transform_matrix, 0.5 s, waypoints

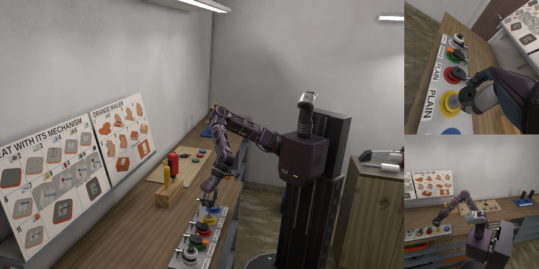R 524 -115 109, 0 0 -100, 100 8 0, 34, tips 12 14 105, 20 59 106, 5 63 105, -9 36 46, -18 35 42. Base. Camera 1325 770 817, -61 -73 -32, -77 63 4
matrix: -0.075 0.997 -0.004 0.524 0.997 0.075 -0.004 -0.115 -0.004 -0.004 -1.000 0.109; gripper: 0.034; thumb: 0.012 0.014 0.105; index: 0.020 0.059 0.106; middle: 0.005 0.063 0.105; ring: -0.009 0.036 0.046; little: -0.018 0.035 0.042
base: 0.000 0.000 0.000

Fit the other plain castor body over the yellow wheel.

matrix: -0.076 0.997 -0.003 0.524 0.997 0.076 -0.004 -0.115 -0.004 -0.003 -1.000 0.089; gripper: 0.019; thumb: 0.013 0.032 0.102; index: 0.019 0.052 0.104; middle: 0.005 0.053 0.103; little: -0.018 0.034 0.043
